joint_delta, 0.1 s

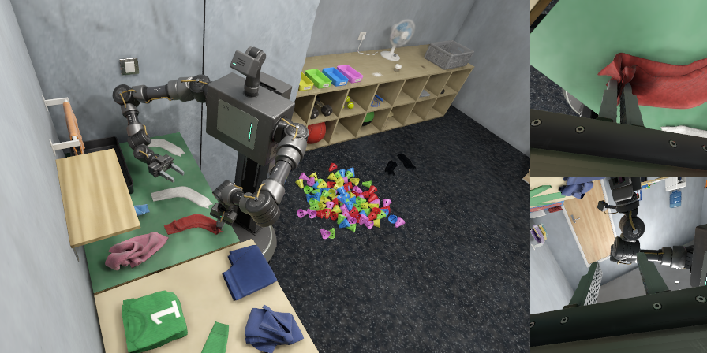R joints 62 59 -104 119 8 31 -126, 390 -113 972, 0 100 0, -100 0 0, 49. L joints 83 19 -121 123 -57 -26 -161, 355 121 776, 2 -13 -99, 20 -97 13, 6. Torso joints 733. Base. Camera 1139 690 2058, -65 -32 -69, -56 81 15

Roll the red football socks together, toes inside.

R514498479500513500502500 L503500495500505501499494 T505 B500500500
